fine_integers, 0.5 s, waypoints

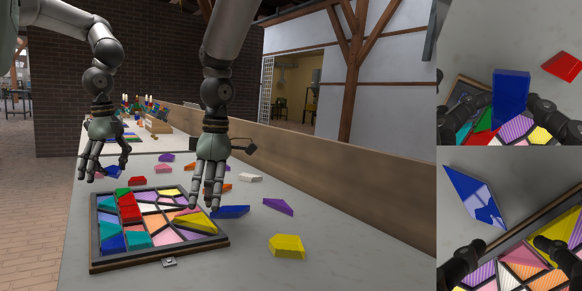R 484 -77 63, -2 -2 -100, -65 -76 3, 52, tips 0 -35 145, 23 102 129, 0 35 147, -23 102 129. L 324 191 74, 13 -3 -99, 94 32 11, 33, tips 0 26 145, 23 -79 145, 0 -24 146, -23 -78 145. Base. Camera 155 -595 298, 54 82 -19, 84 -54 5
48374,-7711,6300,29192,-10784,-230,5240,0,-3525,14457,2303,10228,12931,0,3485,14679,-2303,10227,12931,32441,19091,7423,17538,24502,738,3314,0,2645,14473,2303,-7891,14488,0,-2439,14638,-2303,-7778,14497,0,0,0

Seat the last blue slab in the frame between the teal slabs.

53861,-7978,4916,30295,-6770,-198,5249,0,-3564,14461,2303,10220,12939,0,3449,14675,-2303,10219,12940,28340,11240,6536,22740,19751,1471,1869,0,1519,14168,2303,-7856,14504,0,-850,14165,-2303,-7742,14513,-16,-9,-2
